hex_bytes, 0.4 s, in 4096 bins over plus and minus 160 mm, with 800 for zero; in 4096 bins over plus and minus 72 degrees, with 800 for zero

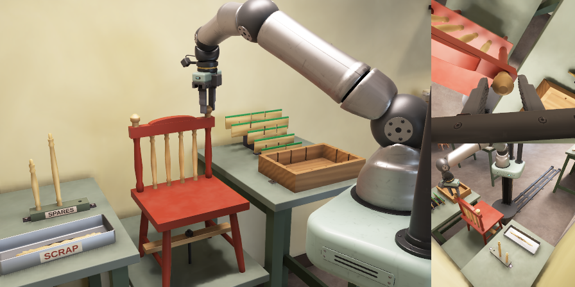R -28 295 1300, 0 100 0, 49 0 87, 42. Base. Camera 585, 0 30 95, 100 1 0

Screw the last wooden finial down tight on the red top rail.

65674A56E79F8C179D9E8800800800
